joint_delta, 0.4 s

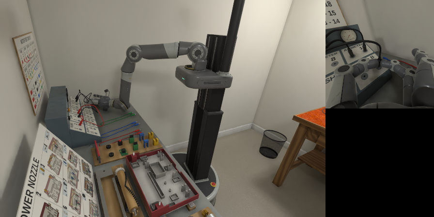R joints 17 89 -3 83 38 -99 139, 765 -280 73, 91 -42 2, -39 -87 -29, 3, tips 0 -15 159, 30 95 176, 0 11 162, -30 95 176. Torso joints 919. Base. Camera 566 1035 609, -26 -87 -43, -96 26 6

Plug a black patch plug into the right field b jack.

R497483492520484528496509t500495500i500528483m500507498r500526484 B500500500
